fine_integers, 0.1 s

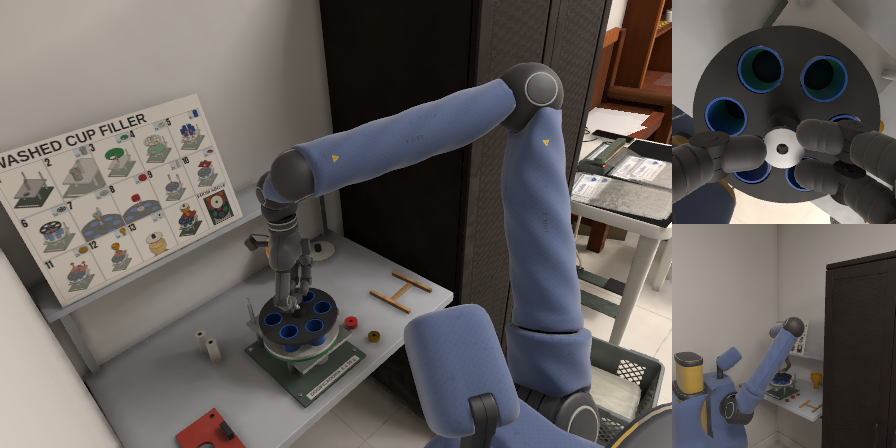R 546 -16 182, -3 4 -100, 68 -74 -5, 19, tips 0 -24 159, 15 17 160, -15 19 160. Base. Camera -143 290 838, 71 -45 -54, -58 -81 -10
54592,-1621,18243,-28867,-11253,208,1917,0,-2357,15880,1517,1746,16004,-1517,1874,16016,0,0,0

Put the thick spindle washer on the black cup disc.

54590,-1517,17836,-28869,-11251,235,419,0,-2150,15777,1517,1462,15833,-1517,1671,15931,3,8,0
